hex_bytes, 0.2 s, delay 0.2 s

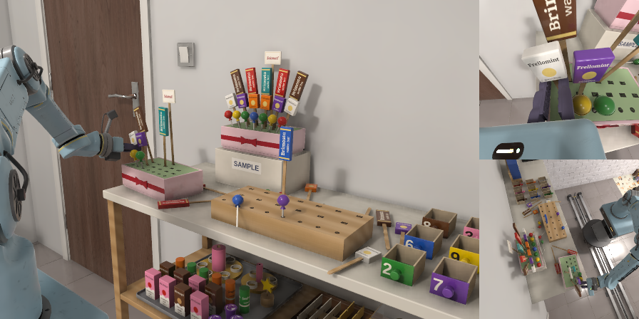R -313 275 1219, 75 23 63, 66 -39 -64, 13. Base. Camera 391, 0 25 97, 100 -1 0

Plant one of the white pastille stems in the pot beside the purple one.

805806719800800800D2B800800800
